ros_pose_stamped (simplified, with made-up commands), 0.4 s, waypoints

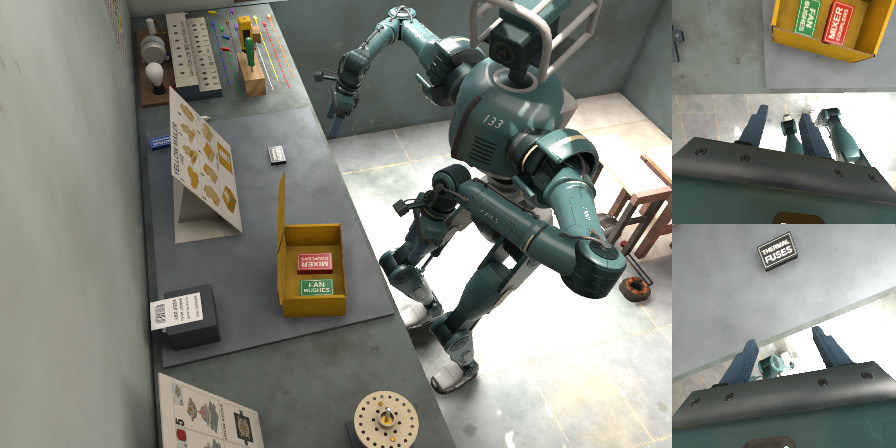R 321 -379 147, 30 -10 -95, -33 -94 0, 76. L 373 179 211, 23 -10 -97, -37 -93 1, 44. Base. Camera 870 812 1148, -29 -60 -74, -91 41 2
right_pose: {position: {x: 0.3207, y: -0.3794, z: 0.1467}, orientation: {x: 0.973, y: -0.166, z: 0.158, w: 0.025}}
right_gripper: {position: 0.0759}
left_pose: {position: {x: 0.3732, y: 0.1792, z: 0.2109}, orientation: {x: 0.974, y: -0.187, z: 0.126, w: 0.029}}
left_gripper: {position: 0.0442}
base: {forward: 0.0000, left: 0.0000, turn_left: 0.000}

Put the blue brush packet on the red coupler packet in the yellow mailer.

right_pose: {position: {x: 0.3203, y: -0.3800, z: 0.1466}, orientation: {x: 0.973, y: -0.166, z: 0.158, w: 0.024}}
left_pose: {position: {x: 0.3728, y: 0.1786, z: 0.2113}, orientation: {x: 0.974, y: -0.187, z: 0.126, w: 0.029}}
base: {forward: -0.0184, left: -0.0650, turn_left: 0.111}
